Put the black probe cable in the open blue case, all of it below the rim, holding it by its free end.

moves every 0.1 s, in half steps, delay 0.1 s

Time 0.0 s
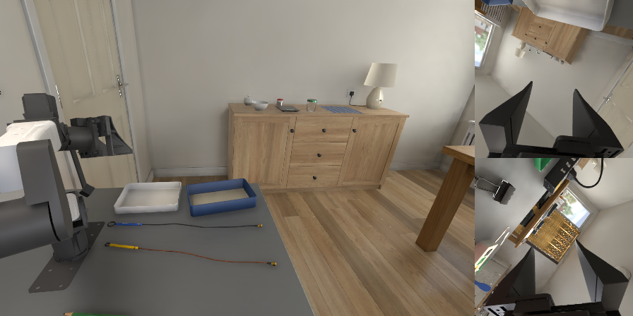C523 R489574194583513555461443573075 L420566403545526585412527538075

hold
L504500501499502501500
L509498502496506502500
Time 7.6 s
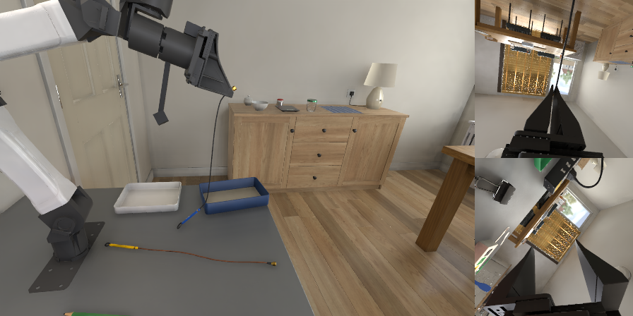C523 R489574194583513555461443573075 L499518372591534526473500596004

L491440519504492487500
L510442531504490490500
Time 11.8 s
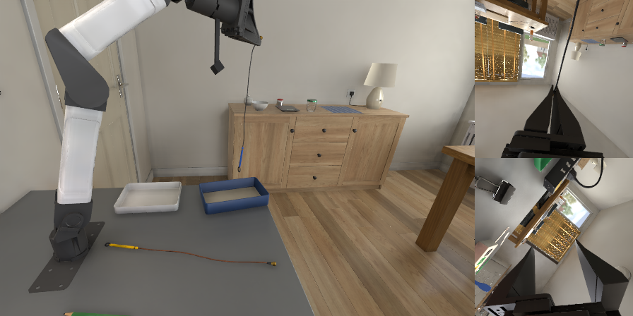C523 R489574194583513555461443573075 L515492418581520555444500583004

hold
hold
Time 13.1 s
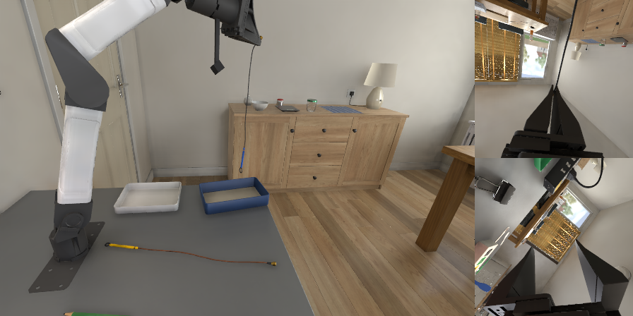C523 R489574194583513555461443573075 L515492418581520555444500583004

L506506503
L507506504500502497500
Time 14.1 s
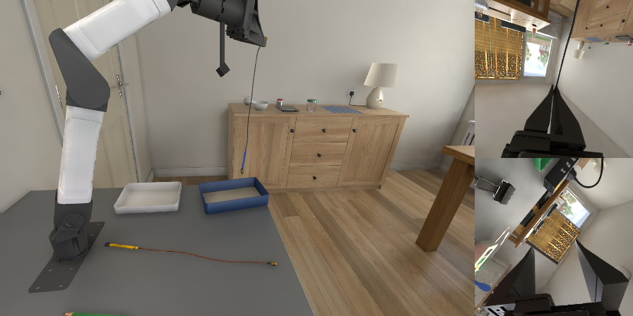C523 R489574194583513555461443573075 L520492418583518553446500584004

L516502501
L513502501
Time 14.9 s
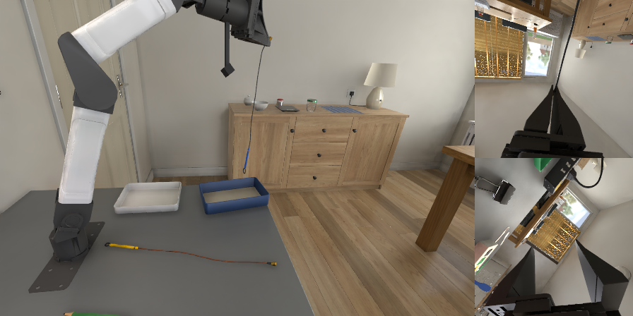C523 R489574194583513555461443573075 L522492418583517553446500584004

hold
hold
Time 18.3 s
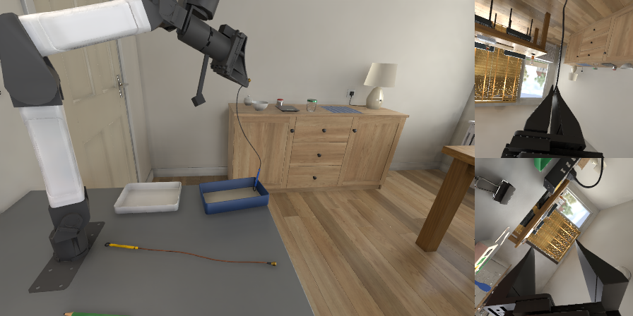C523 R489574194583513555461443573075 L506518407576543549445500584004

L409562502491498516500
L410564516489500515500
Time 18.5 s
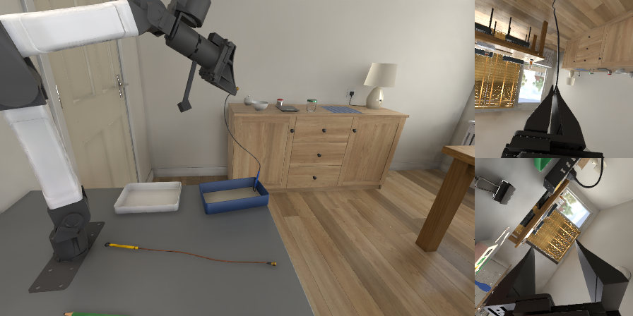C523 R489574194583513555461443573075 L498524406573549549444500583004

L411568524488500516500
L414570527488498516500
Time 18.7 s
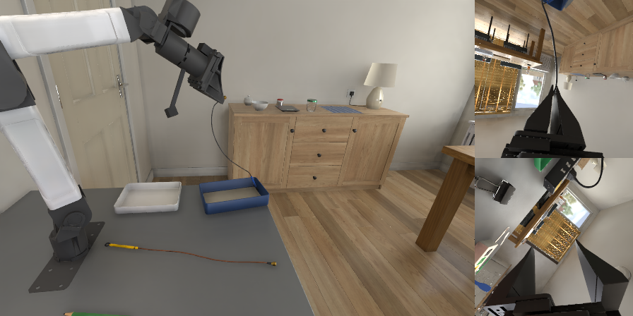C523 R489574194583513555461443573075 L489530409570554547444500583004

L418576522487494518500
L417584517485488519500
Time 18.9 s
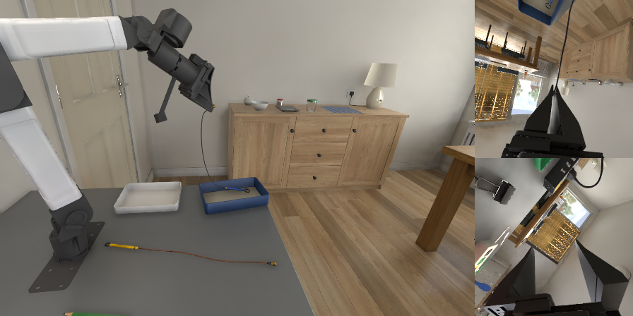C523 R489574194583513555461443573075 L481537412566559546442500582004

L430588506485484519500
L443590494485480516500
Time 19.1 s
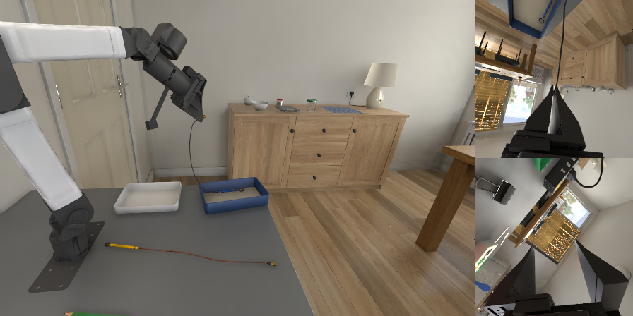C523 R489574194583513555461443573075 L474546414559566547438500579004

L477580484488474513500
L512568478491470510500
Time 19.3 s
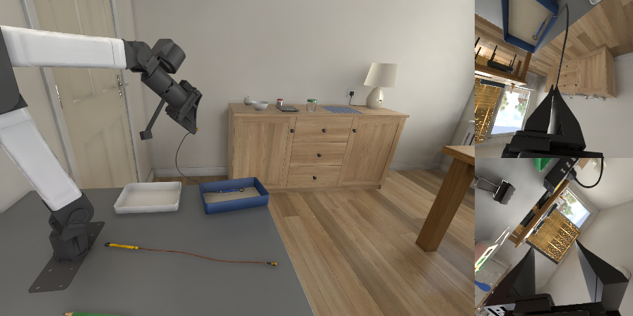C523 R489574194583513555461443573075 L470555412552572546433501574004

L552556472493468507500
L582554466493468507500
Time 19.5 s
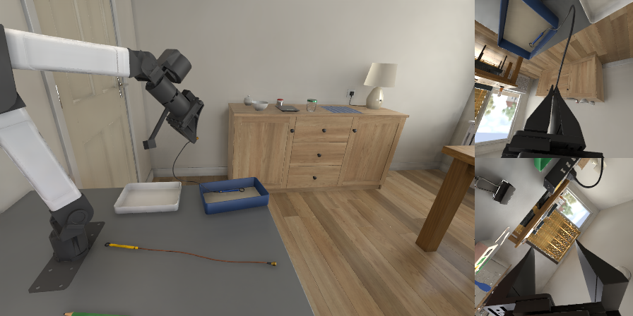C523 R489574194583513555461443573075 L472561410545575549425501566004

L597554464493468507500
L603544467495468506500
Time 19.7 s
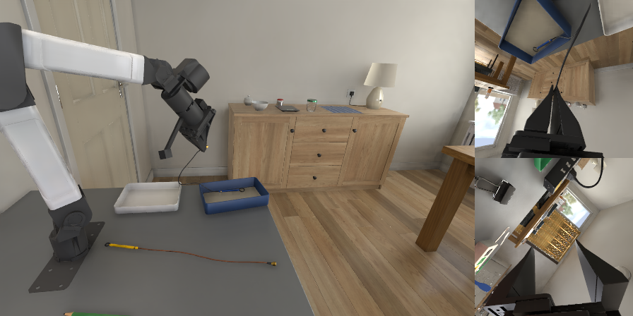C523 R489574194583513555461443573075 L480567406537577551419501558004

L602538474494468503500
L597542483493466505500
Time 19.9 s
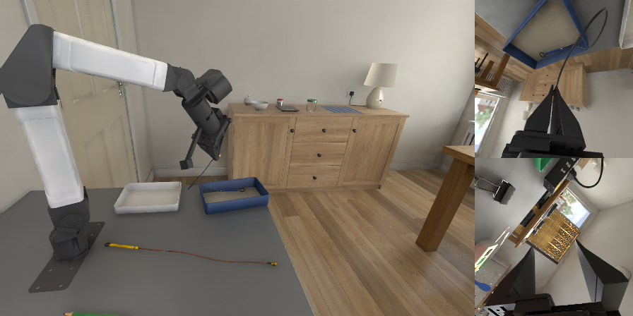C523 R489574194583513555461443573075 L490571403530579553413501549004

L585548499492464506500
L576554515489464506500
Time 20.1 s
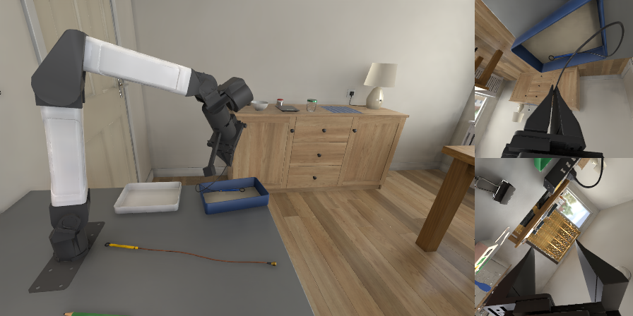C523 R489574194583513555461443573075 L500575402524581554408502538004

L565560529489462506500
L556564537489464506500
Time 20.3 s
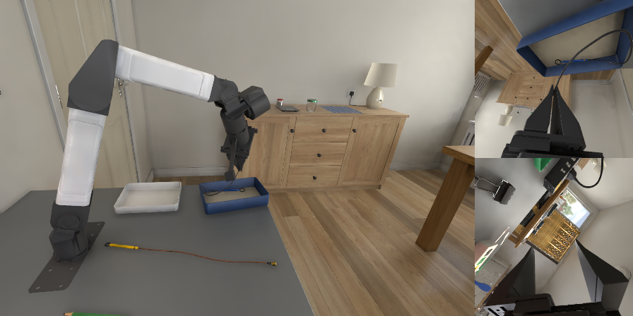C523 R489574194583513555461443573075 L507579405516583553404502526004

L541568535489468506500
L527570533487474505500
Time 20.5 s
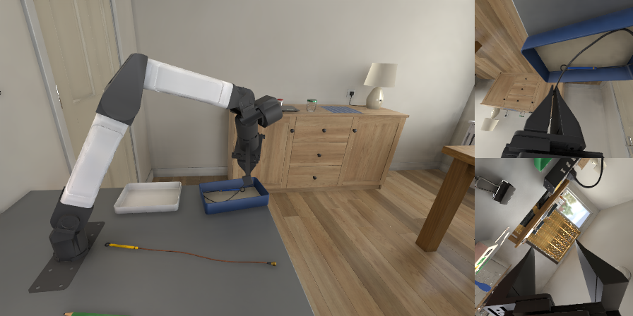C523 R489574194583513555461443573075 L513585408510585551401502515004

L510572522489482506500
L501570511490490505500
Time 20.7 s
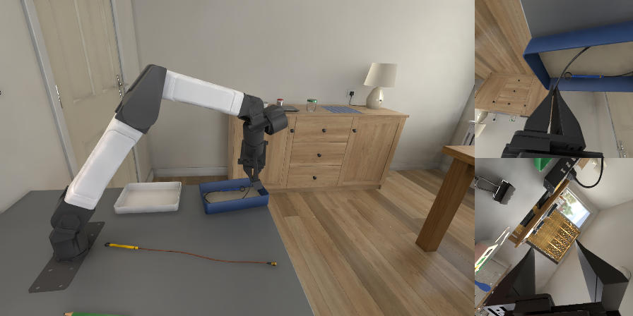C523 R489574194583513555461443573075 L515591411505587549400501507004

L499564504493496502500
L499556501
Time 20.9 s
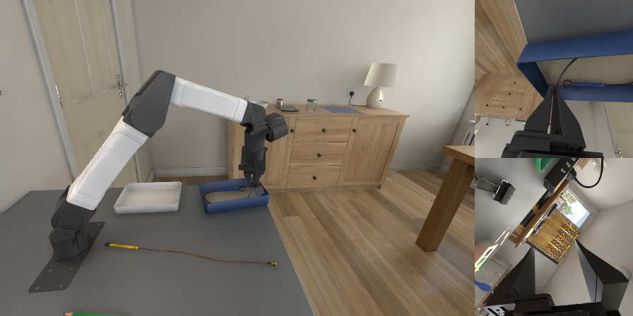C523 R489574194583513555461443573075 L515597412502588547400500505004

L497546500496498502500
L496538499
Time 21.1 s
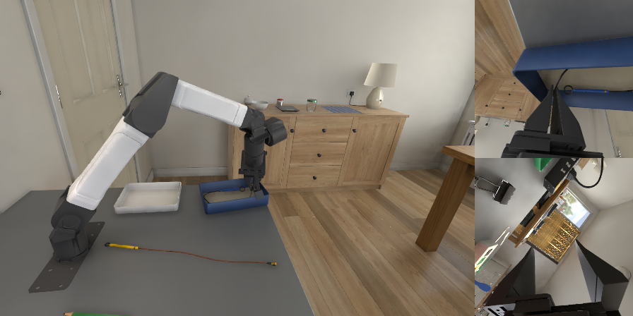C523 R489574194583513555461443573075 L515600412503588547400501505004

hold
L497522497
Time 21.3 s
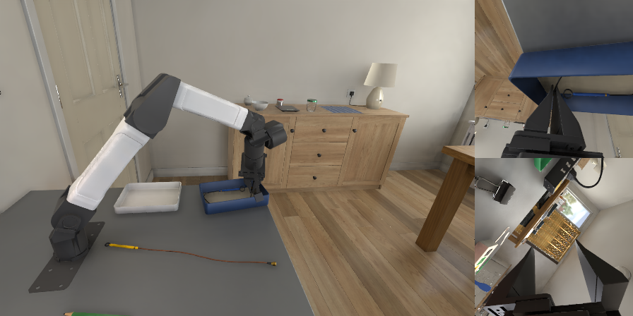C523 R489574194583513555461443573075 L515601412503588547400500505004

hold
hold
L497520500497498500512
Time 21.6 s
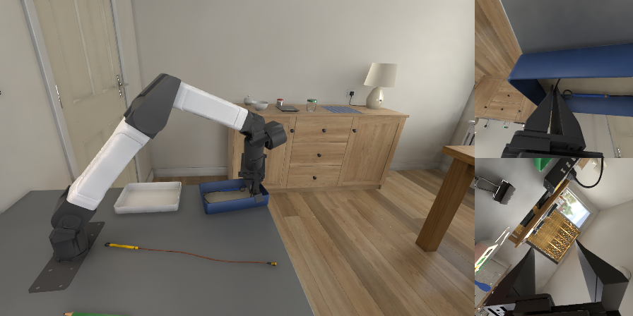C523 R489574194583513555461443573075 L515602412503588547400500505004

hold
hold
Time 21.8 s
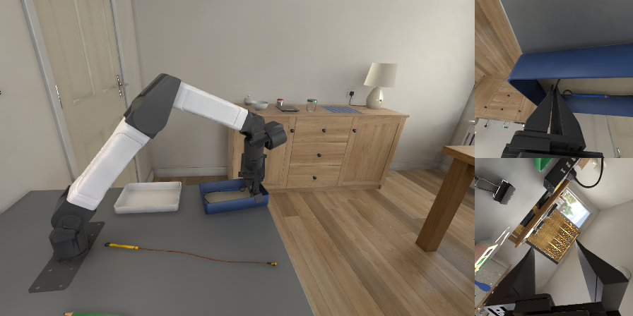C523 R489574194583513555461443573075 L515602412503588547400500505005

L499514499
L499512499
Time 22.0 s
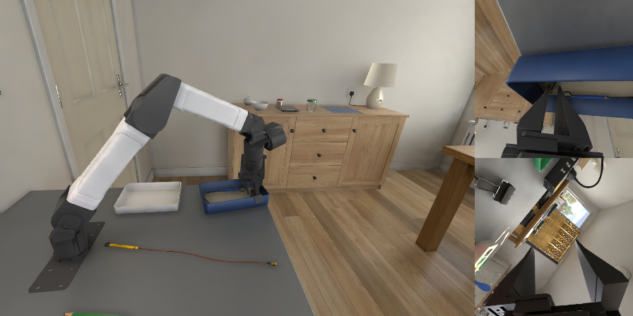C523 R489574194583513555461443573075 L515602412503588547400500505016

L499506499
L496498496
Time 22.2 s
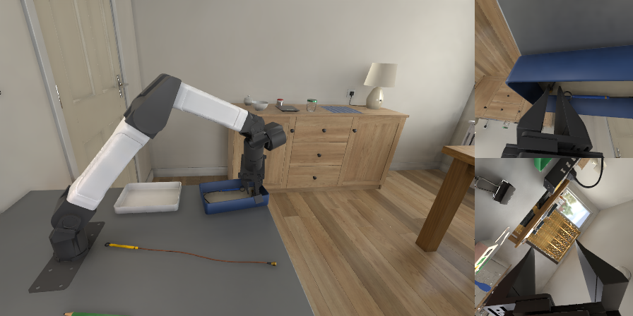C523 R489574194583513555461443573075 L515602412503588547400500505016

L494480492
L492458488497500500503
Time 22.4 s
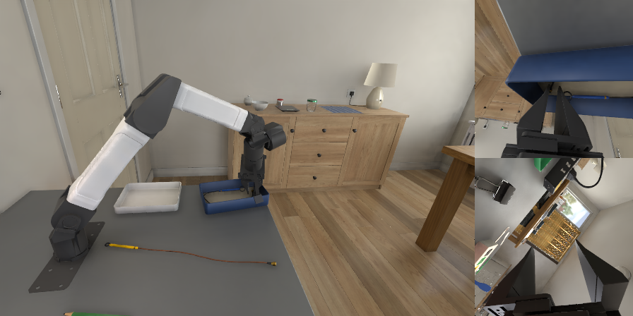C523 R489574194583513555461443573075 L514602411502589546400500505016

L494436483499504499500
L499420477500510494507
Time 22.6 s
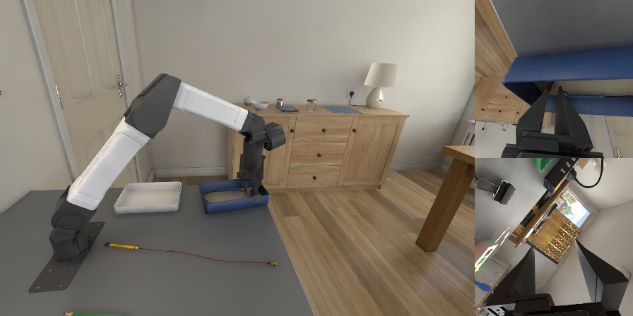C523 R489574194583513555461443573075 L513601410500589545400498505019

L505416467502520491500
L509422457502530491508
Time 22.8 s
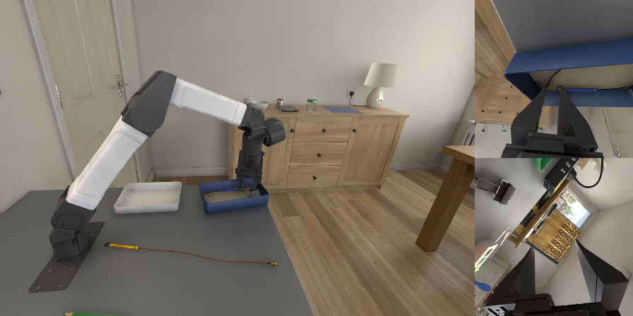C523 R489574194583513555461443573075 L512598409500589545400497506026

L505432447503538494500
L499444445503540497508
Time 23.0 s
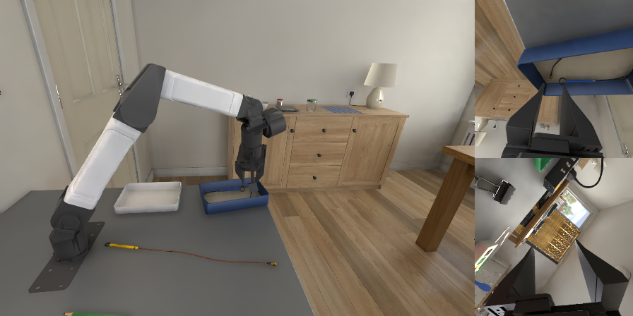C523 R489574194583513555461443573075 L513589405507589545401499516034

L497450446501540499500
L496452448501540499506
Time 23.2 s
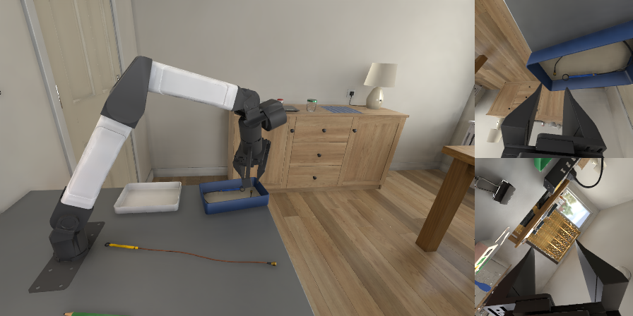C523 R489574194583513555461443573075 L513584400513588545404500529042

L496454451501538496500
L496458453501534496500
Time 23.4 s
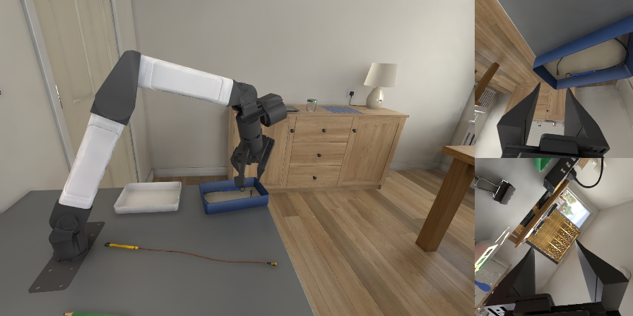C523 R489574194583513555461443573075 L513581395518588543409499541048

L500466465501526496500
L500474476501518496500
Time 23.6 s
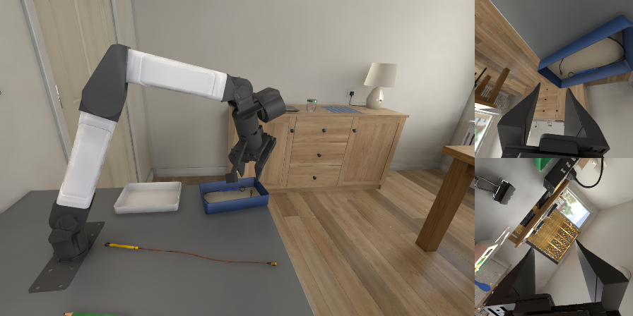C523 R489574194583513555461443573075 L512577391523588541414499551048

L498482485
L501488490500504497503
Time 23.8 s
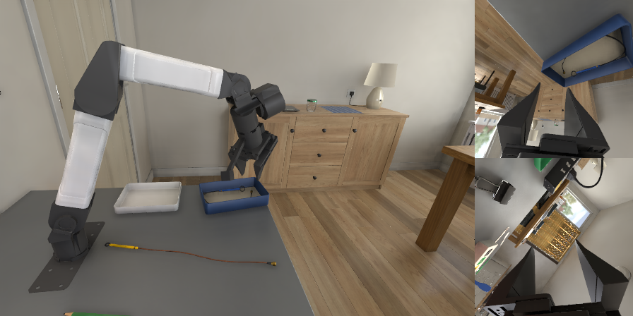C523 R489574194583513555461443573075 L512575389526588540417499556048

hold
hold
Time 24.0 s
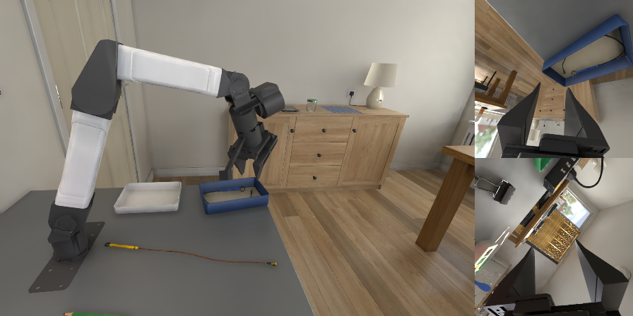C523 R489574194583513555461443573075 L512575389526588540418499557048

hold
hold
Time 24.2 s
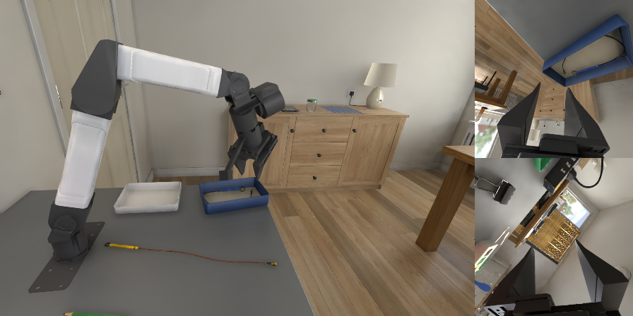C523 R489574194583513555461443573075 L512575389526588540418499557048

hold
hold
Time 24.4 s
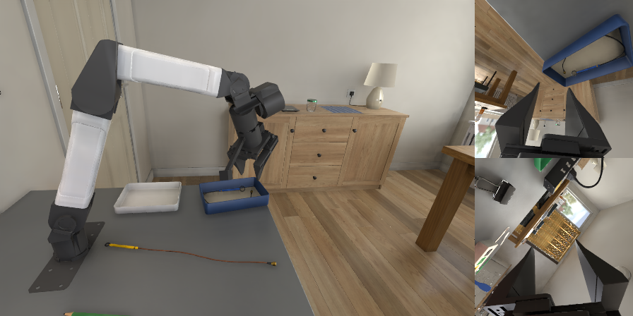C523 R489574194583513555461443573075 L512575389526588540418499557051

hold
hold
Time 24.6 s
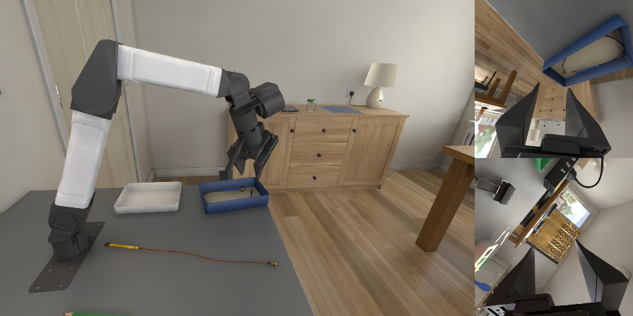C523 R489574194583513555461443573075 L512575389526588540418499557051

hold
hold
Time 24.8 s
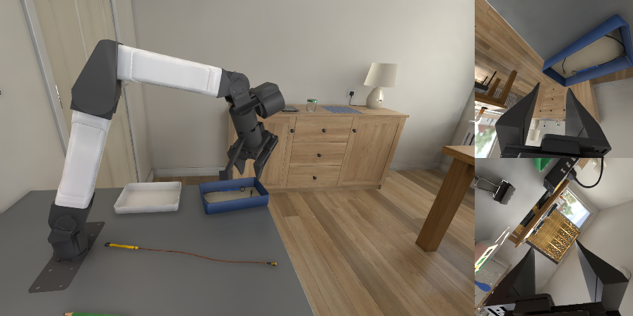C523 R489574194583513555461443573075 L512575389526588540418499557051

hold
hold
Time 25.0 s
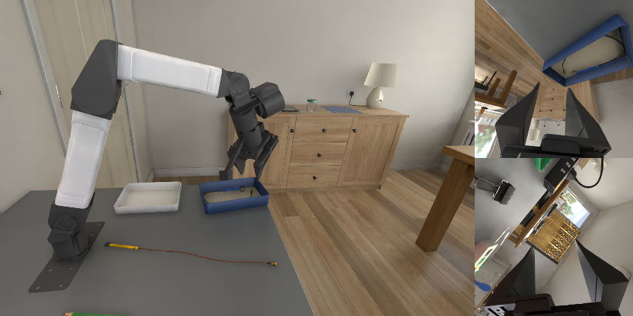C523 R489574194583513555461443573075 L512575389526588540418499557051

done
